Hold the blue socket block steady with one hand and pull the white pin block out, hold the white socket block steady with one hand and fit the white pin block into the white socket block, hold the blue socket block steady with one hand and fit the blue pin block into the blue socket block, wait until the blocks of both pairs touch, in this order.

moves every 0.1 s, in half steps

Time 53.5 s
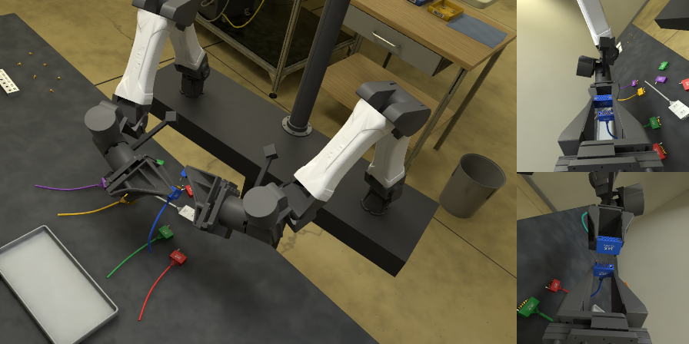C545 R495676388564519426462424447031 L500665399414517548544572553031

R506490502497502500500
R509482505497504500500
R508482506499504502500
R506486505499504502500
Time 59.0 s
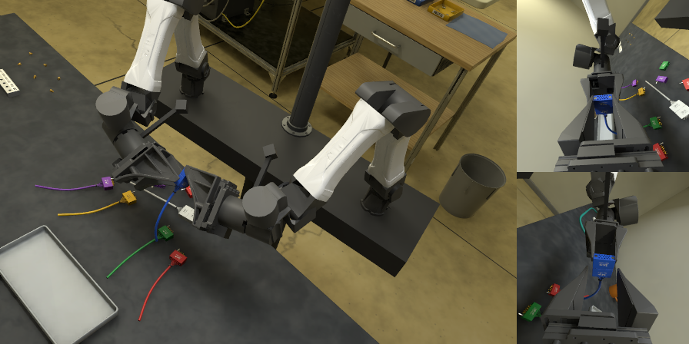C545 R498671391562520424461424449050 L500665398414517548544572553031

R484500518 L500500500
R469500529 L505500497498500499500
R452498539 L515498491497500498500
R450496542 L525498484494502495500
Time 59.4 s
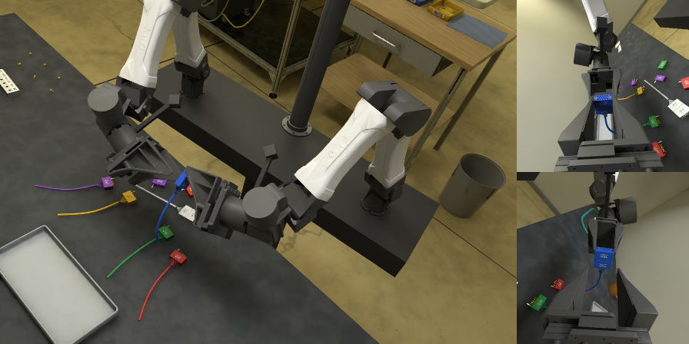C545 R492671396562520424461424448050 L501665397414518548545572553031

R454498540 L529500479489502491500
R463498532501500498500 L529504482484502485500
R474498523 L525508491479502481500
R485498513 L520512498477504477500
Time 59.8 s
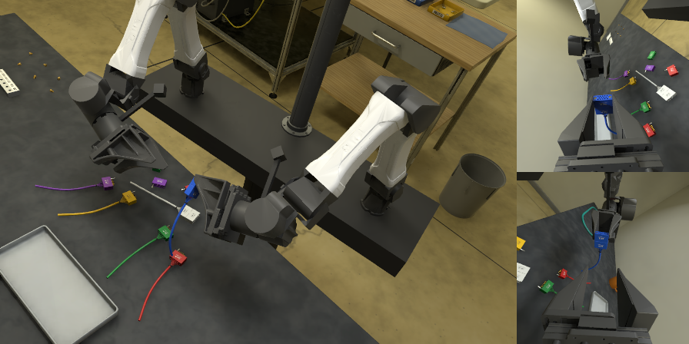C545 R485670402562520424461424448050 L506666394417531546552573545031

R494500508 L515516504474504475500
L513518505471504472500
L512520507471504472500
L512520507471506469500
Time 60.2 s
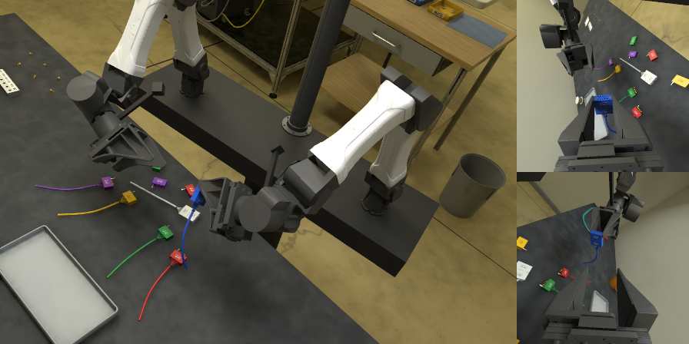C545 R484670403562520424460424448050 L508670395425552541565569531031

L512522507471506469500
L513520505471506469500
L512524507472506471500
L513524505472506471500
